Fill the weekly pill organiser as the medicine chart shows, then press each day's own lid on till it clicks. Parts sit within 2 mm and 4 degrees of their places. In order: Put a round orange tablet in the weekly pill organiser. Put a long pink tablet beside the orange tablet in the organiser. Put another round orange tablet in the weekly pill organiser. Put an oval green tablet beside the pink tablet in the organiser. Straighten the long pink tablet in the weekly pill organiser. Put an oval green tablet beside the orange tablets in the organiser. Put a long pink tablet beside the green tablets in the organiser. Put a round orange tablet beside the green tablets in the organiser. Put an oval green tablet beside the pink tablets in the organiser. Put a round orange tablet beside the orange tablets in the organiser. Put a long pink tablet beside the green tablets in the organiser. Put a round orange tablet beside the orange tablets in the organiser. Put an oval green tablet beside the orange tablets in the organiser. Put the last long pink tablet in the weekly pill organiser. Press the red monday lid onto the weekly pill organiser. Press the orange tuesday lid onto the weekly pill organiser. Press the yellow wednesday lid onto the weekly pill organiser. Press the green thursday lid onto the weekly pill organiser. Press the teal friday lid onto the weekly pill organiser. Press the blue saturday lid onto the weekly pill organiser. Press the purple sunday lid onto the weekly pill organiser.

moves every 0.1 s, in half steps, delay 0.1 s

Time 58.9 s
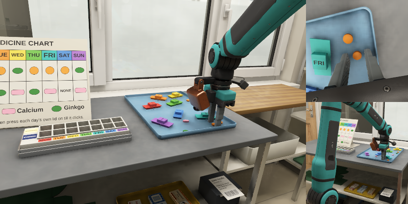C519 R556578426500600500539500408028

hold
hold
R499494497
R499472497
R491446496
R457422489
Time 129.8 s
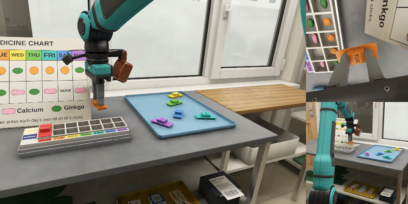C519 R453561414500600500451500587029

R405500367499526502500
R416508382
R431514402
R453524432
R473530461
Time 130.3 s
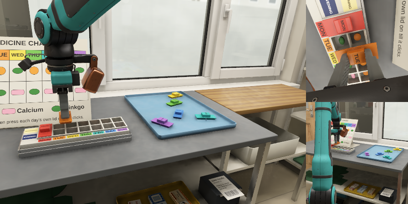C519 R437563392500600501462499592029

R490526483
R498514495500500500500
hold
hold
hold
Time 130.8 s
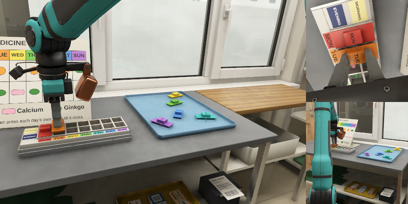C519 R436567390500600500462500592029

hold
hold
R504498502
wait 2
R504498502500502500500
R504500502
R504502502
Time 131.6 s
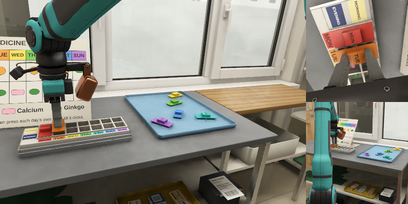C519 R436567390500600500462500593029

R504506500
R504510500
R503512499
R503518499
R503522499
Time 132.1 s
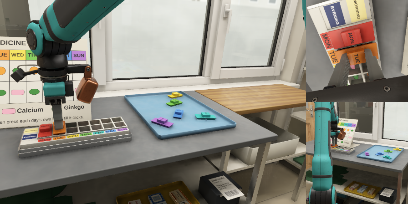C519 R436568390500600500463500593029

R503522499
hold
R504506502
R504500502
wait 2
R503500499
hold
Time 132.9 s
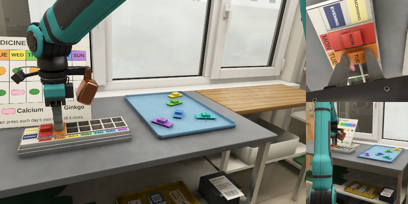C519 R436570390500600500463500593029

hold
R503500499500500500515
hold
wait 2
R506486502
R510466508
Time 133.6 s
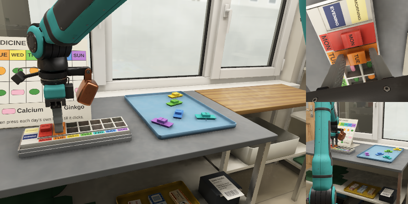C519 R436570390500600500463500593044

R528456531500506500500
R555456566500514500500
R584470598500522500500
R600482619500530500500
R610490629500536500500
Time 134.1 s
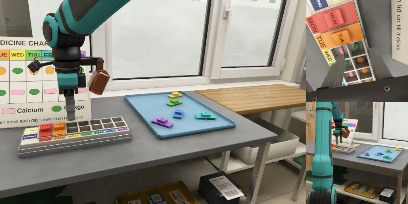C519 R444564400500600500469500595044

R613496632502542501500
R615496634502546500500
R615498636502548500500
R614498635500550500500
R614498635500552498500
